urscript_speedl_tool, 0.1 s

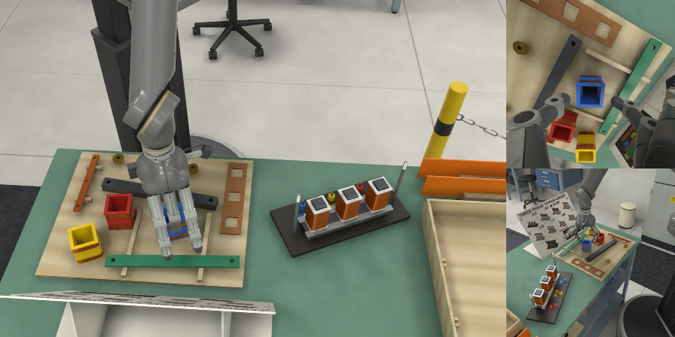R -171 897 686, 0 100 0, 32 0 -95, 73, tips 0 -49 176, 30 124 157, 0 47 178, -30 124 157. Base. Camera 1795, 1 75 66, 100 -1 0

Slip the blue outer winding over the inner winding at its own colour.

speedl(in_tool([-0.001, 0.002, 0.063, 0.00, 0.00, 0.00]), a=5)
rq_move(134)
set_thumb([0.000, 0.000, 0.000])
set_index([0.000, 0.000, 0.000])
set_middle([0.000, 0.000, 0.000])
set_ring([0.000, 0.000, 0.000])
set_base([0.000, 0.000, 0.00])
